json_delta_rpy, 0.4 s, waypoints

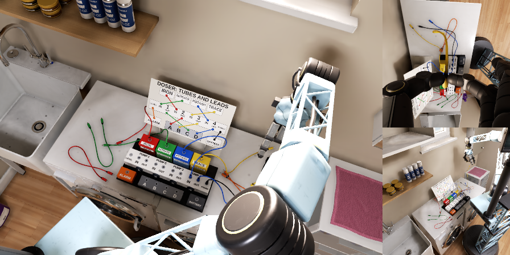R 730 -121 547, -8 2 -100, -95 -31 7, 4, tips 0 -15 159, 30 95 176, 0 12 161, -30 101 174. Base. Camera 169 -161 1401, 39 28 -88, 64 -76 5

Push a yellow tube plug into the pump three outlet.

{"arm": {"position": {"x": -2.2, "y": 1.5, "z": 14.6}, "rotation": {"roll": 0.1, "pitch": 0.4, "yaw": 1.4}, "grip": 0.00, "thumb": {"thumb_x": 0.0, "thumb_y": 14.6, "thumb_z": -9.9}, "index": {"index_x": 0.0, "index_y": 0.8, "index_z": 0.0}, "middle": {"middle_x": 0.0, "middle_y": -23.8, "middle_z": -15.7}, "ring": {"ring_x": 0.0, "ring_y": 6.3, "ring_z": -4.8}}, "base": {"forward": 0.1, "left": 0.0, "turn_left": 0.0}}
